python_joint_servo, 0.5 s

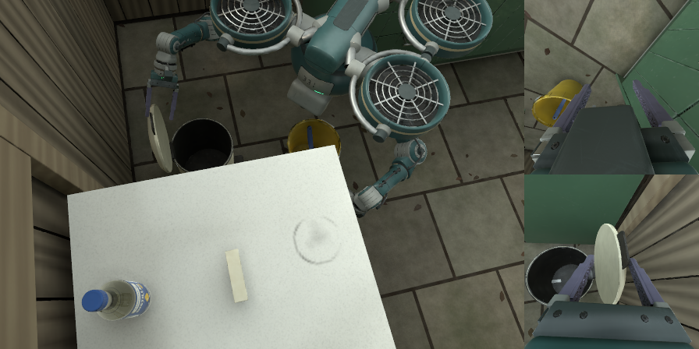R joints 47 61 -14 83 -106 77 -37, 480 -377 603, 69 21 -69, 52 -81 28, 66. L joints 46 54 -41 84 69 -90 104, 385 311 421, 10 -12 -99, 99 -7 11, 80. Torso joints 100. Camera 813 163 1726, -29 -12 -95, -54 84 6
right.servo_j([0.828, 1.056, -0.244, 1.446, -1.855, 1.346, -0.638])
right.gripper.move(0.066)
left.servo_j([0.803, 0.941, -0.712, 1.471, 1.210, -1.577, 1.815])
left.gripper.move(0.080)
torso.move(0.100)

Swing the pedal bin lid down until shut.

right.servo_j([0.111, 1.247, 0.191, 1.984, -1.690, 1.148, -0.681])
right.gripper.move(0.054)
left.servo_j([0.806, 0.941, -0.711, 1.470, 1.210, -1.578, 1.814])
